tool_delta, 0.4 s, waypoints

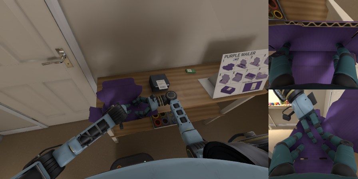R 12 576 292, -95 24 -18, -19 0 98, 55, tips 19 -36 131, 19 36 131, -19 31 129, -19 -33 129. L -93 599 292, -10 86 51, -98 0 -20, 112, tips 19 66 131, 19 -67 131, -19 -66 131, -19 66 131. Base. Head -12 53. Camera 1423, 0 80 61, 100 0 0

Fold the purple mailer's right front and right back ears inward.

R502500509500500500501t500500500i500500500m500506503r500496503 L506502510500500500490t502495502i500504502m500500501r500500500 B500500500
